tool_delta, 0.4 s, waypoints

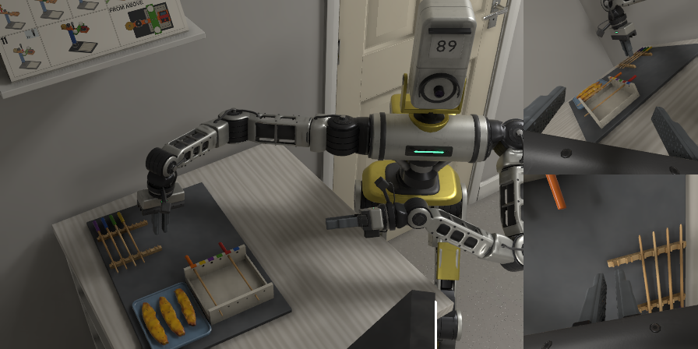R -313 1165 1232, -14 99 -7, -87 -16 -46, 13. L 125 1092 1154, -99 12 0, 7 64 77, 110. Base. Camera 1258, -3 63 78, 100 4 0

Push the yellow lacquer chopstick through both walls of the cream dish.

R346538522476500501500 L500500500 B500500500
